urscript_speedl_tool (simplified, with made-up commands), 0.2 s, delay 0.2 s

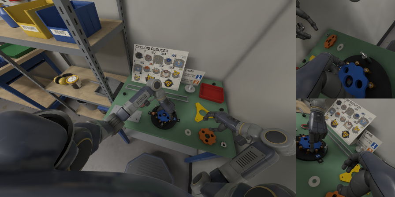R 328 515 202, -24 97 11, -22 -16 96, 38, tips 15 21 124, 24 74 125, 6 73 126, -10 40 66, -21 39 60. L 115 600 300, 1 100 0, -80 1 60, 66, tips 15 10 124, 15 -98 126, 6 -45 63, -10 -43 56, -22 -42 51. Base. Head 16 54. Camera 643, 0 81 59, 100 0 0

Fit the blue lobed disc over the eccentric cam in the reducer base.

right: speedl(in_tool([0.000, 0.000, 0.000, 0.00, 0.00, 0.00]), a=5)
right: rq_move(154)
right: set_thumb([0.000, 0.000, 0.000])
right: set_index([0.000, 0.000, 0.000])
right: set_middle([0.000, 0.000, 0.000])
right: set_ring([0.000, 0.000, 0.000])
right: set_little([0.000, 0.000, 0.000])
left: speedl(in_tool([-0.001, 0.002, 0.044, 0.00, 0.00, 0.00]), a=5)
left: rq_move(120)
left: set_thumb([0.000, 0.000, 0.000])
left: set_index([0.000, 0.000, 0.000])
left: set_middle([0.000, 0.000, 0.000])
left: set_ring([0.000, 0.000, 0.000])
left: set_little([0.000, 0.000, 0.000])
set_base([0.000, 0.000, 0.00])
set_head([0.00, 0.00])
